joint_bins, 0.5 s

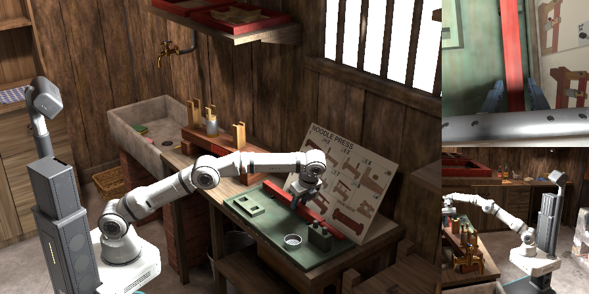R joints 52 55 35 16 102 -125, 523 -493 51, 8 34 -94, 97 -26 -1, 38. Torso joints 258. Camera -791 -1380 1129, 64 61 -47, 67 -74 -5

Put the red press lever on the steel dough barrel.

127 125 139 128 120 127 88 128
